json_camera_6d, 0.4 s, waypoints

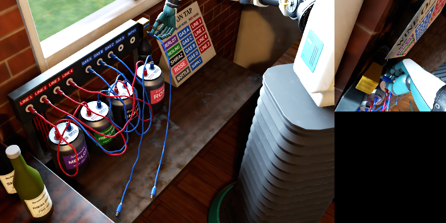R -58 -337 1573, -64 76 -14, 29 41 87, 9, tips 15 37 124, 22 61 126, 3 59 125, -13 55 122, -28 56 109. Base. Camera 1187, 1 -69 -72
{"arm": {"position": [-0.058, -0.337, 1.573], "rotation": [-0.715, -0.509, 0.479, 0.290, 0.408, 0.866], "gripper": 0.009, "thumb": [0.015, 0.037, 0.124], "index": [0.022, 0.061, 0.126], "middle": [0.003, 0.059, 0.125], "ring": [-0.013, 0.055, 0.122], "little": [-0.028, 0.056, 0.109]}, "base": [0.000, 0.000, 0.000]}

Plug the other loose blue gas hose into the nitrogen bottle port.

{"arm": {"position": [-0.061, -0.339, 1.574], "rotation": [-0.714, -0.509, 0.480, 0.291, 0.409, 0.865], "gripper": 0.000, "thumb": [0.018, 0.062, 0.112], "index": [0.020, 0.044, 0.119], "middle": [0.004, 0.053, 0.122], "ring": [-0.012, 0.051, 0.120], "little": [-0.028, 0.056, 0.109]}, "base": [0.000, 0.000, 0.000]}
